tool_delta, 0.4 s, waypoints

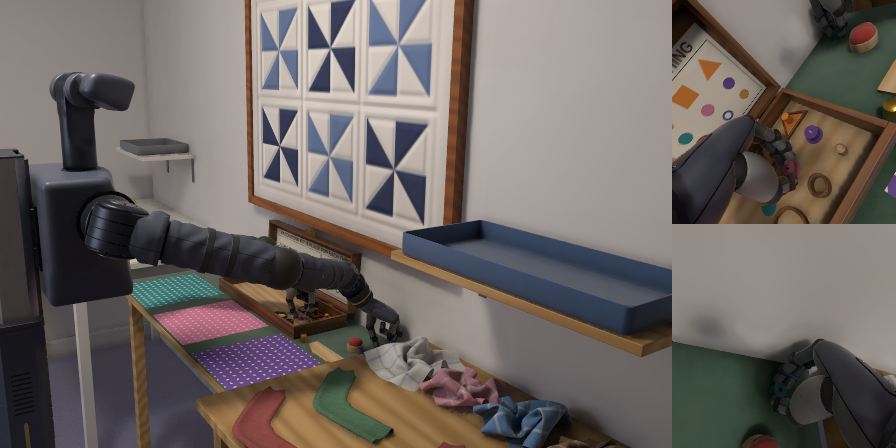R 131 690 1575, 1 100 0, 99 -1 14, 13, tips 15 33 124, 23 61 125, 6 61 125, -10 43 56, -22 42 51. L -92 681 1754, 0 100 0, -99 0 -13, 13, tips 15 -31 124, 25 -58 125, 6 -59 125, -10 -43 56, -22 -42 51. Base. Camera 705, 0 23 97, 100 -1 0

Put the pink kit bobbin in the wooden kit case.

R500500500500500500488t501510497i499494498m500496499r500500500l501500500 L500500500500500500508t500505500i500496500m500495500r500500499l501501501 B500500500
